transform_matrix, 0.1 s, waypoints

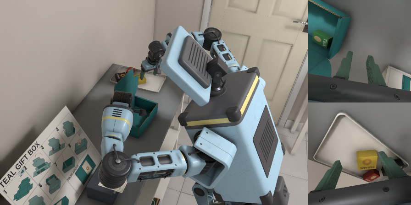R 576 -290 948, 27 -15 -95, 49 87 0, 78. L 461 180 981, 14 -20 -97, -23 95 -23, 30. Base. Camera -81 1048 1975, 32 -70 -63, -89 -45 5
right matrix: -0.831 0.487 0.268 0.576 0.462 0.873 -0.153 -0.290 -0.308 -0.004 -0.951 0.948; gripper: 0.078
left matrix: -0.963 -0.229 0.142 0.461 -0.255 0.946 -0.201 0.180 -0.088 -0.230 -0.969 0.981; gripper: 0.030
base: 0.000 0.000 0.000

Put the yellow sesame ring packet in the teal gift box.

right matrix: -0.749 0.616 0.244 0.625 0.583 0.787 -0.200 -0.302 -0.316 -0.007 -0.949 0.941
left matrix: -0.963 -0.223 0.149 0.461 -0.250 0.948 -0.196 0.181 -0.097 -0.226 -0.969 0.981
